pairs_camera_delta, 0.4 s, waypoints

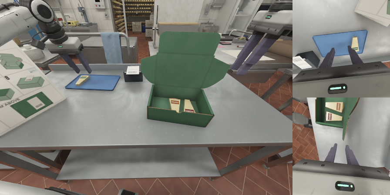R 352 -108 372, -8 74 67, 18 -65 74, 35. L -344 -148 534, 1 51 86, -100 -2 3, 55. Base. Head 13 41. Camera 1172, 0 -75 -66

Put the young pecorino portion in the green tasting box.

R: position x=+0 y=+0 z=+0 rotation rx=-0.1 ry=+0.0 rz=+0.0 | L: position x=-77 y=-17 z=+52 rotation rx=+0.5 ry=-1.5 rz=-0.6 | base forward=+0 left=+0 turn_left=+0.0
